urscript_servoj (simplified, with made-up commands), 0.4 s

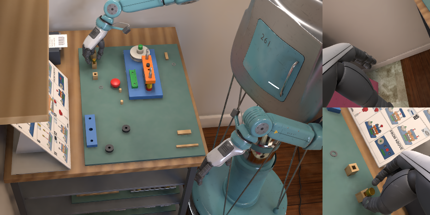R joints 16 45 0 50 73 -46 -49, 439 -567 837, 0 0 -100, 99 11 0, 16, tips 15 25 124, 15 69 126, 7 44 74. L joints 0 6 -25 119 -12 -81 25, 390 124 921, 0 0 -100, -100 0 0, 96, tips 15 12 123, 21 -106 124, 4 -106 125. Torso joints 429. Base. Camera 1028 626 2105, -41 -51 -76, -83 55 8
right: servoj([0.2775, 0.7774, 0.0070, 0.8750, 1.2810, -0.8056, -0.8572])
right: rq_move(213)
right: set_thumb([0.015, 0.025, 0.124])
right: set_index([0.015, 0.069, 0.126])
right: set_middle([0.007, 0.044, 0.074])
left: servoj([0.0026, 0.1039, -0.4412, 2.0856, -0.2047, -1.4145, 0.4400])
left: rq_move(0)
left: set_thumb([0.015, 0.012, 0.123])
left: set_index([0.021, -0.106, 0.124])
left: set_middle([0.004, -0.106, 0.125])
set_torso([0.429])
set_base([0.000, 0.000, 0.0000])

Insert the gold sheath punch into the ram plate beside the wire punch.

right: servoj([0.2770, 0.7779, 0.0071, 0.8758, 1.2808, -0.8058, -0.8562])
right: rq_move(241)
right: set_thumb([0.015, 0.032, 0.124])
right: set_index([0.016, 0.059, 0.126])
right: set_middle([0.007, 0.044, 0.073])
set_base([0.000, 0.000, -0.0001])
